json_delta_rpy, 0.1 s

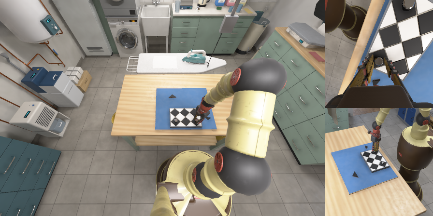R 445 -99 948, 0 0 -100, 88 47 0, 36. Base. Camera 45 190 1809, 51 0 -86, 0 -100 0

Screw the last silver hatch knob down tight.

{"arm": {"rotation": {"roll": 0.0, "pitch": -0.2, "yaw": 9.3}}}
